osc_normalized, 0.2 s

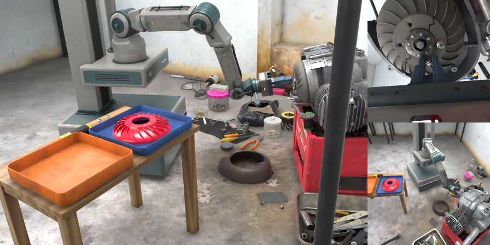R 752 25 407, 98 12 17, 8 54 -84, 13. Base. Camera 746 -1589 952, -25 87 -42, 97 25 -6

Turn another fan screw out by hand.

[-0.001, 0.002, 0.000, -0.666, -0.070, -0.117, 0.83, 0.000, 0.000, 0.000]
